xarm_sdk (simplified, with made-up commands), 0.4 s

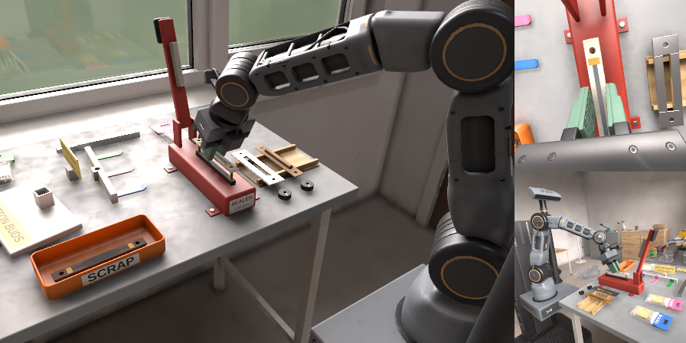R 502 200 94, 48 1 -88, 3 -100 0, 17. Camera -149 563 504, 69 -50 -53, -56 -83 5
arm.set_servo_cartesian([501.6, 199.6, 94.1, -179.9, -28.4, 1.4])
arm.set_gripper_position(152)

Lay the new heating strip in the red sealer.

arm.set_servo_cartesian([500.5, 198.1, 89.3, -179.9, -28.5, 1.4])
arm.set_gripper_position(0)
